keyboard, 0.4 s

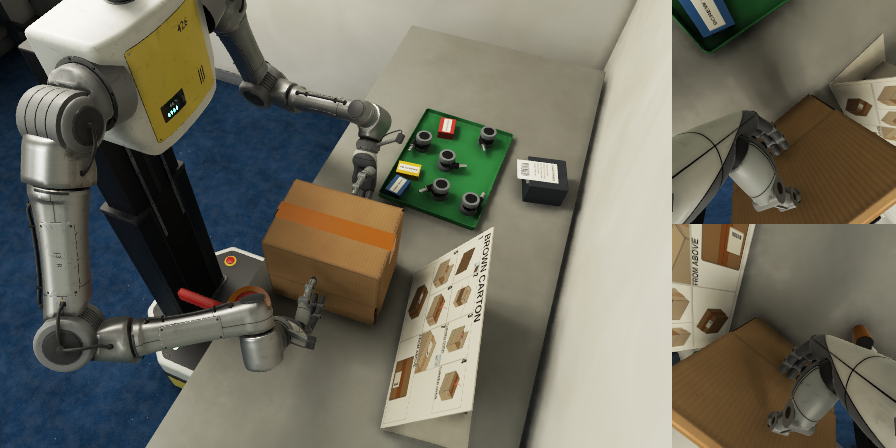R -57 1058 592, 36 0 93, 8 100 -3, 59, tips 13 14 134, 25 89 136, 6 88 135, -11 89 132. L 43 1059 854, -36 -1 -93, -7 -100 3, 59, tips 12 -13 134, 25 -88 135, 6 -89 135, -11 -89 131. Base. Camera 1992, -1 80 60, 100 1 0

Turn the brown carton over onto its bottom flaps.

R> d2 r1 w4 L> a2 r1 s5
